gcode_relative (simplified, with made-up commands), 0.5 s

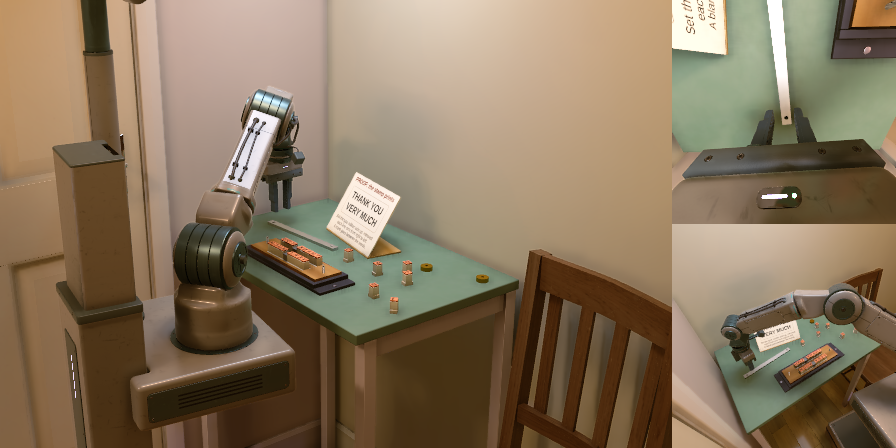R 449 545 60, 0 -1 -100, -97 -22 0, 28. Base. Camera -496 -1549 843, 44 83 -34, 88 -47 0

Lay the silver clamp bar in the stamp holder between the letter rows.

G91 G1 X-1.3 Y1.3 Z-12.4 A-0.1 B0.1 C0.6 S32.2
